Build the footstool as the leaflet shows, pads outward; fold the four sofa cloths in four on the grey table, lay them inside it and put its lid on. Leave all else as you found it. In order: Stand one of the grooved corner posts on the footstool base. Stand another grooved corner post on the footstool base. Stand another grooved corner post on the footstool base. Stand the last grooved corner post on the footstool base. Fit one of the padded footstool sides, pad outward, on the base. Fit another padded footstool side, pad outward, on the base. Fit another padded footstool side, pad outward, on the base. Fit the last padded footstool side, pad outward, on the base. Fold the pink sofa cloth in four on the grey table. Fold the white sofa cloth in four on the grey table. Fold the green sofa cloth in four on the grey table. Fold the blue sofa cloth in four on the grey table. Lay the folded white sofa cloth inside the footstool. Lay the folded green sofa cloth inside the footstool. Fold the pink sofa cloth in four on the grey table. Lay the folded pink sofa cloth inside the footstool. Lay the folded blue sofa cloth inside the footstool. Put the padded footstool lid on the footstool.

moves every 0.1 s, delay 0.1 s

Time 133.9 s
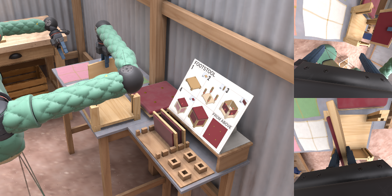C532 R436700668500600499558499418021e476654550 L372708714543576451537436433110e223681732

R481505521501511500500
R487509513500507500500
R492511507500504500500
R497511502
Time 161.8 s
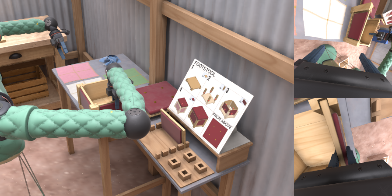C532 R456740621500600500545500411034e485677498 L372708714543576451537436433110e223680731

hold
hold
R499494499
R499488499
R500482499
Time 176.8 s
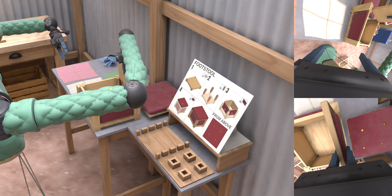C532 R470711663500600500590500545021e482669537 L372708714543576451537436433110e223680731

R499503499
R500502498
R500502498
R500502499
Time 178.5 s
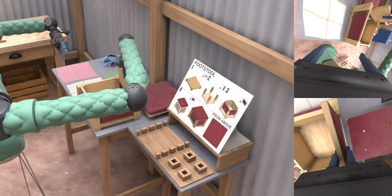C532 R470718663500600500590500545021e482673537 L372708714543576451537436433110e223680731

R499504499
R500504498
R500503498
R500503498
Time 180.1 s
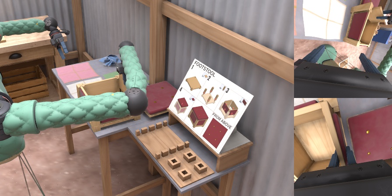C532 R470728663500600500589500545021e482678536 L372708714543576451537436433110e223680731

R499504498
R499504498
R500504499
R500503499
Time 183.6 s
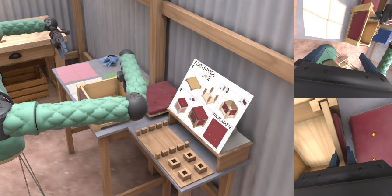C532 R470740663500600500589500545029e483684536 L372708714543576451537436433110e223680731

hold
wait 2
R499494499
R499488499
R499478499
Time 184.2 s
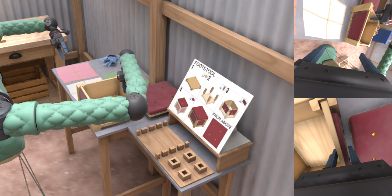C532 R470738663500600500589500545034e483682536 L372708714543576451537436433110e223680731

R500472499
R500468498
R500470498
R500475499e498488507
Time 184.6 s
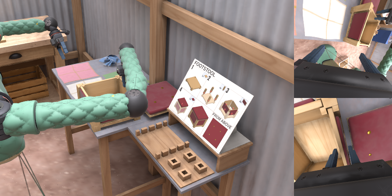C532 R470727663500600500589500545034e482677536 L372708714543576451537436433110e223680731

R499484499
R499491499
hold
hold
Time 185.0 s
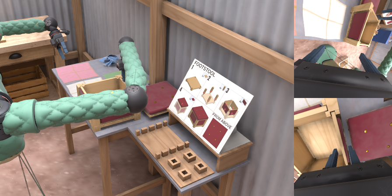C532 R470721663500600500590500545034e482674537 L372708714543576451537436433110e223680731

hold
B500502500
B500507500
B501512500
B501516500
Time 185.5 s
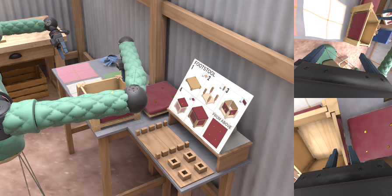C532 R469721664500600500590500545034e481674539 L371708715543576451537436433110e221680734

B501521500
B501525500
B502529500
B502534500
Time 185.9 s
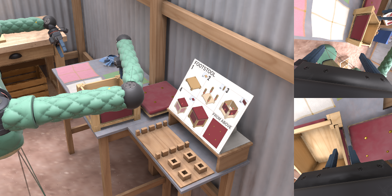C532 R465721673500600500589500545034e476674549 L367708724543576451537436433110e217680743

B502538500
B502541500
B503544500
B503546500
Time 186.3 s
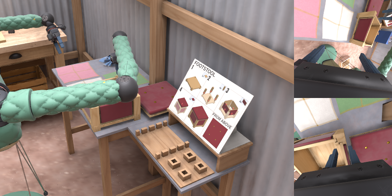C532 R457721688500600500590500545034e469674564 L359708739543576451537436433110e209680759

B503550500
B502550500
B503552500
B503553500
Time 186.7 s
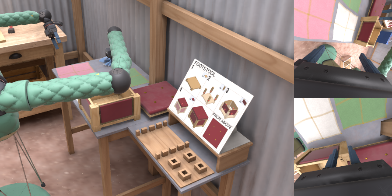C532 R448721707500600500590500545034e459674583 L350708758543576451537436433110e200680778

B503555500
B503555500
B503555500
B503553500
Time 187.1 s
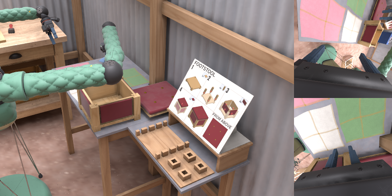C532 R438721728500600500590500545034e449674604 L340708779543576451537436433110e189680799

B503551500
B503551500
B502548500
B502545500
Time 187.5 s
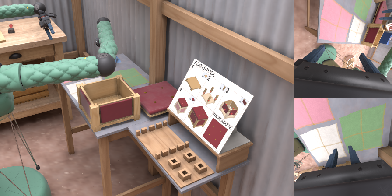C532 R428721747500600500590500544034e439674623 L330708799543576451537436433110e180680818

B502544500
B502540500
B502536500
B502532500
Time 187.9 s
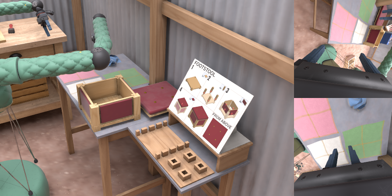C532 R420721764500600500590500545034e431674639 L322708815543576451537436433110e172680834

B502528500
B501524500
B501520500
B501515500
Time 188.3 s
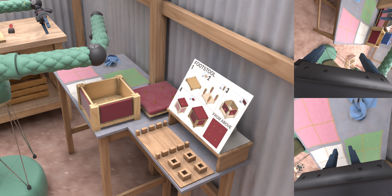C532 R415721774500600500590500544034e427674648 L317708825543576451537436433110e167680844

B501510500
hold
hold
hold
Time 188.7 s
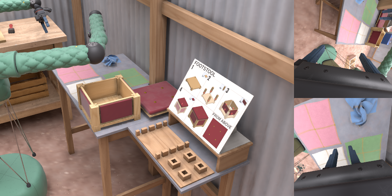C532 R413721777500600500590500545034e426674651 L315708829543576451537436433110e166680846

hold
hold
hold
R499500498 L502500498500499501500
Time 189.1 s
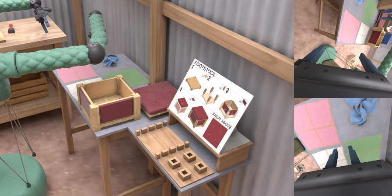C532 R413721777500600500590500545034e426674651 L315708828543576451537436433110e166680846

R499501497 L505501496500497502496
R498503496 L509503495501495503500
R497505496 L512505495501493503491
R496507495 L516508495501490504500
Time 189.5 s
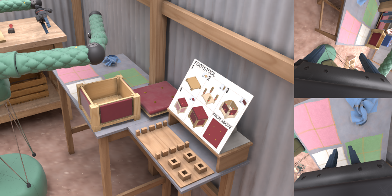C532 R413723776500600500590500545034e426675650 L318710827543577454542437435101e170681848

R496509495500499500500 L518510494501488506494
R495511494 L522511493501487507500
R494512493 L524512492501485508494
R494512492 L525514491501484508500
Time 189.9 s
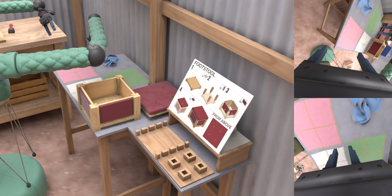C532 R411728775500600500589500545034e426678648 L327715825543582462559443443089e179682852

R494513492500499500500 L526514491501484508494
R494513493 L525514492501484508500
R494512494 L525514492501484508494
R494513493e500507501 L525514491501484509500
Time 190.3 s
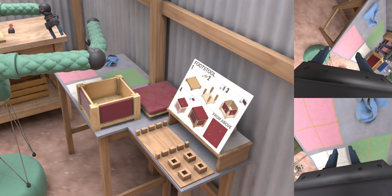C532 R409734772500600500589500546034e427682646 L338722822540588473578452460077e194684858

R494513493500499500500 L525513491501484509494
R494513493 L525513491501484508500
R494513493501499500503 L525514492501484508494e544502509
R494513493 L525514492501484508500e547501507
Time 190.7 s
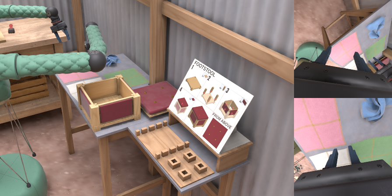C532 R406740770500600500588500547034e427684644 L349728819534592482591463479065e211686862

R495513493 L525513491502484508494e550505505
R496513494 L524514491502484509500e550506504
R496514495 L524514491501484509493
R495515496500499500500 L525514491501484508500
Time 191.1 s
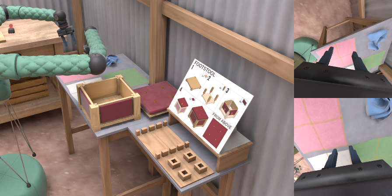C532 R405746767500600500588499547037e427688643 L360735816524597491597476501052e231687864

R496512497 L524512491501484508494
R496514497 L523513490501484508500
R498515497 L524514490501484508494
R499515497 L524514490501484508500
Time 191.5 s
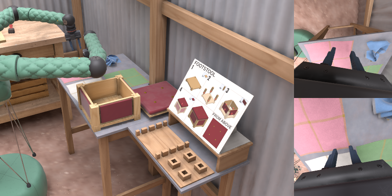C532 R403753767500600500588500548037e427692642 L371741813514599497596488524040e249689863

R499514498 L524515490501484508496
R499514499e498509506 L520518492501487507500
R499514499e498509506 L515523494501490506500
R499513499e498510506 L509528496501494503500
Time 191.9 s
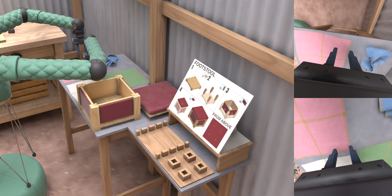C532 R403760766500600500588500548037e427694642 L380750809502600499590498544036e264691860

R499512498e499509503 L504530497501497501500
R499508499e499508503 L501526498
R499506499 L500522498500500500500
R499504499 L499516498
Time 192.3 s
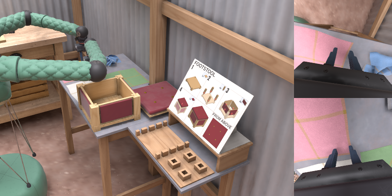C532 R403765766500600500588499548037e427697642 L382762809500600500588500548036e266697859

R500503498 L499512498
L500505499
hold
hold
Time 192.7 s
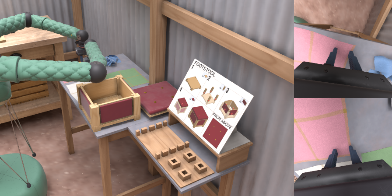C532 R403767766500600500588499548037e427697642 L382767808500600500588500548036e267698859

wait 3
R499498500 L499498500
hold
L499498499
hold
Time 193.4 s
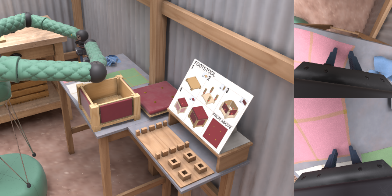C532 R403767766500600500588499548037e426697643 L382767809500600500588500548036e266698859

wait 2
R499500499 L500499499
R499502499 L500501499
R500502499 L499502499
R500502499 L499502499
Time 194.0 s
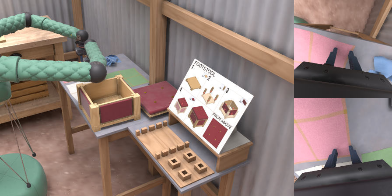C532 R403767766500600500588499548037e426698643 L382767809500600500588500548036e266699859

R500502499 L499501499
R499502498 L500501498
R499502498500500500497 L500502499
R500502499500500500492 L500502499500500500493
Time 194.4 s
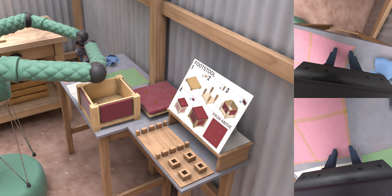C532 R403768766500600500588499548037e426698643 L382768809500600500588500548036e266699859

R500502499
hold
L499501499
R500502499500500500494 L499501499500500500494
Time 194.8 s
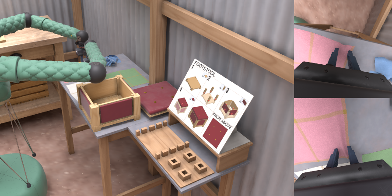C532 R403768766500600500588500548029e426698643 L382768809500600500588500548029e266699859

hold
R500502498500500500494 L499502499500500500494
hold
R499502498500500500494 L499501499500500500493
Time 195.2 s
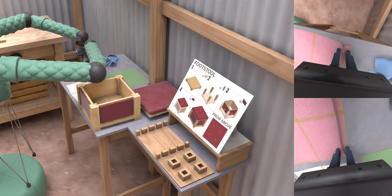C532 R403768766500600500588500548017e426698643 L382768809500600500588500548017e266699859

hold
R500502499500500500496 L499501499500499500497
hold
R499501498500500501495 L499501499500500500495
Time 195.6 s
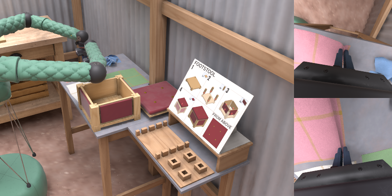C532 R403768767501600500587499548005e426698643 L382768809501600500587500549006e266699859

hold
R500502498
hold
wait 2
R499498498501500498500 L499498499501500500500
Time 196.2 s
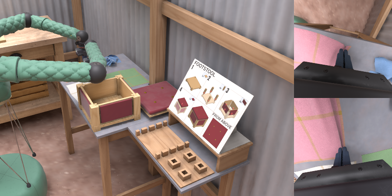C532 R403768766500600500587500549002e426699643 L382768809501600500587500548002e266699859

R498494498501501497500 L498493498502500498500
R497487497502501495500 L497486497503500496500
R495480497503500494500 L495479497504500494500
R492477495504500492500 L492477495505500492500
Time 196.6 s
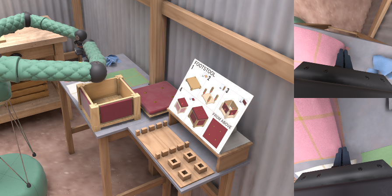C532 R402764766507600503587493548002e427696642 L381764808506600504587493548002e263697860

R489479494505500492500 L489479494505501492500
R486481493505500492500 L486482492505500492500
R484483492504500492500 L485483492504500492500
R482485491504500492500e501489499 L483485491504500492500
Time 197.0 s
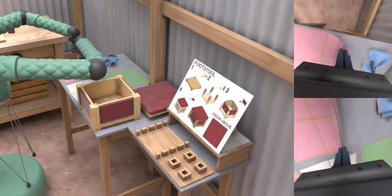C532 R396756763519598510586479547002e427691639 L375756806518598510586479547002e256695862

R480488490505500491500e501490499 L480487490505500492500
R479490489505500492500e500497500 L479490489505500492500
R478492489504500492500e500500502 L479493489504500492500
R478495489504500492500e500500503 L479495488504500492500
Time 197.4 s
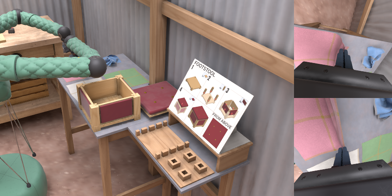C532 R388751759530594517582465545002e428687639 L367751802530594517582466545002e246694863

R477499488504500492500e499502506 L477499488505500492500
R478502488504500492500e499503507 L478501489505500492500
R479504489504500492500 L479504490504500492500
R479507490504500492500 L480506490504500492500e483505500
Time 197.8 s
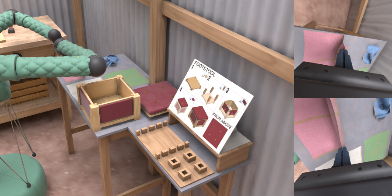C532 R378752755541588522577453542002e427687641 L357752797541588523577453543002e237696863

R480509490504500492500 L481509490505500492500
R482514491504500493500 L483513490504500494500
R485517492503500495500 L485517491503500496500
R489518493 L489518494
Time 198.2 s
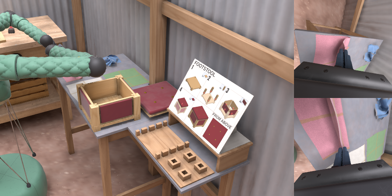C532 R371758751550582527572443540002e427692645 L350758794549583528573444540002e232699863

R492519495 L491518495501500499500
R495515497 L495514497
R497509498 L497510498
R498504498
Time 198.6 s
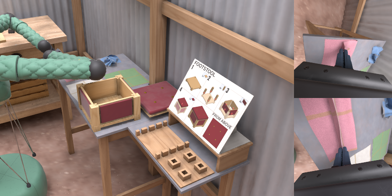C532 R368765750550582527572443540002e426697647 L348765793549582528572443539002e230702862

hold
R500499499
hold
L500499499
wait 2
L500499498
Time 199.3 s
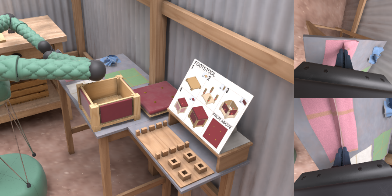C532 R368765750550582527572443540002e426697647 L348765793549582528572443539002e230702862

hold
L500499499
hold
L499499499
hold
R499498498501500499512 L499498499500500500512
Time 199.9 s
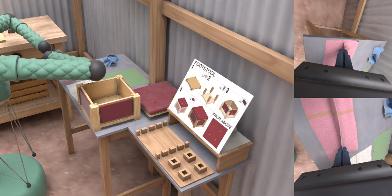C532 R368765750550582527572443540002e426697646 L348766793549582528572443539002e230703862

R498498498 L498497498
R497497497500500500528 L497496497500500500528
R494494496 L495494496
R493496495 L493495495
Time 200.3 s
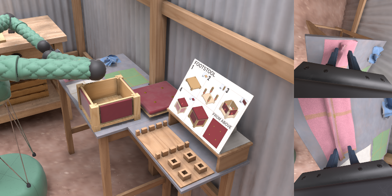C532 R367764750551582527572443539030e426697647 L346764792549582528572443540030e229702862

R495496497
R497496497 L497496497
R495493496 L494492496
R491488494e500495503 L491489494
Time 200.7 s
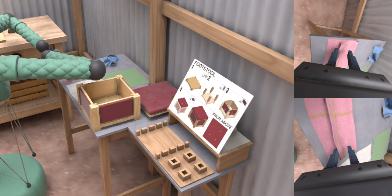C532 R365763748550582527572443539030e426696647 L344763791549582528572443540030e228702862

R488486493e500492505 L492490495
R489487493 L496494497
R494492496
L501498499
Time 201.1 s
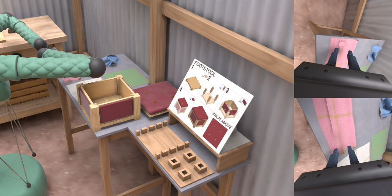C532 R361758746551582527572442539030e426693649 L342760790549582528572443540030e227701862

hold
hold
hold
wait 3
R500498499499500501500 L500498499499500501500
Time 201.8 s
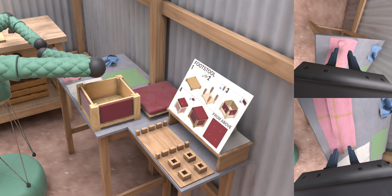C532 R361758746551582527572443539030e426694649 L343760790549582528572443540030e228701862

R501498499498500503496 L501497498498500503496
R501497500497500506500 L502497498497500505500e510493500
R502497501496500508491 L504497497496500508491
R503496501495500510500 L506496498495500510500
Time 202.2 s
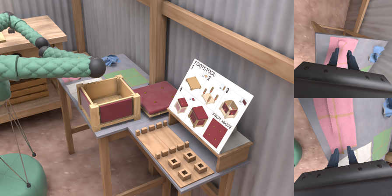C532 R362758747544587523576450542021e426693647 L344759790543587524576450542021e231698863

R503497501495500511495 L506496498494500511495
R503496502494500512500 L506495498494500511500
R503496502494500512496 L506495497493500512496
R503497502494500512500 L506496497493500512500
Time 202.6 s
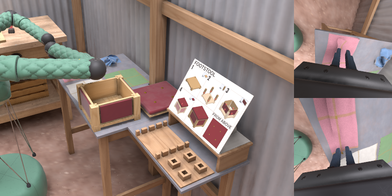C532 R363757748528595515583468545012e427694643 L346758789528595515583468546012e237696863

R503499501494500512500 L506497498494500512500
R502505501494499512500 L504503498494500512500
R502509501494500512500 L503508499493500511500
R502511500494500510500 L502510500494500510500
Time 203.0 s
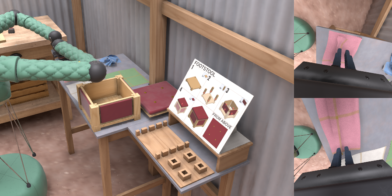C532 R365759749511599506587488548012e427697640 L349760789511599506587488548012e244696863

R502510500495500509500 L501508500495500509500
R501507499497500506500 L501505499497500506500
R501504499498500504500 L501503499498500504500
R500501499499500502500 L500501499
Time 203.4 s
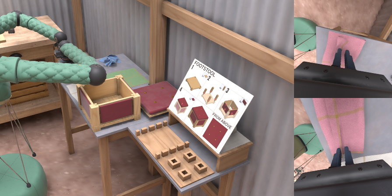C532 R365763749501600500588499548012e426701640 L349763789501600500588499548012e247698862

hold
hold
hold
R500502499 L500501499
R500506499 L500505499
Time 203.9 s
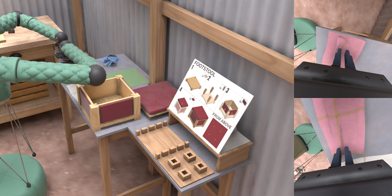C532 R365763749500600500588500548012e426701640 L349763789500600500588500548012e247698862

R499508499 L500506499
R499507499 L499506499e504501499
R499504499
hold
